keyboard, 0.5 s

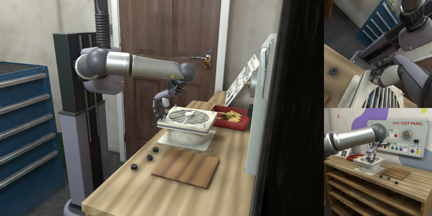R -1 346 914, -1 100 0, -81 0 59, 16, tips 13 25 104, 20 52 105, 6 54 105, -8 37 47. Base. Camera 463, 0 33 94, 100 0 0

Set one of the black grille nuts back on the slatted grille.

> f6 e7 x16
